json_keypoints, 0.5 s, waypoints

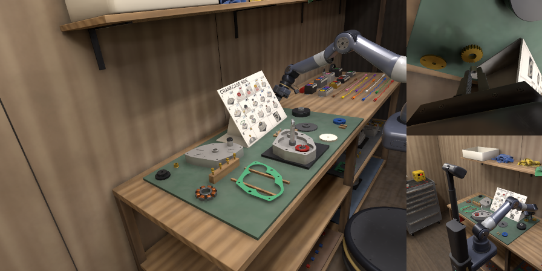R 751 -4 58, 32 47 -82, -85 52 -3, 16. Base. Camera 8 1362 581, 65 -65 -40, -74 -66 -13
{"arm": {"points": [712.9, -60.7, 156.4, 766.6, -13.0, 58.6, 735.9, 5.7, 57.4]}, "base": [0.0, 0.0, 0.000]}

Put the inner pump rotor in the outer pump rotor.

{"arm": {"points": [607.9, -57.1, 199.3, 662.1, -15.1, 99.7, 637.5, 0.5, 97.2]}, "base": [0.0, 0.1, 0.000]}
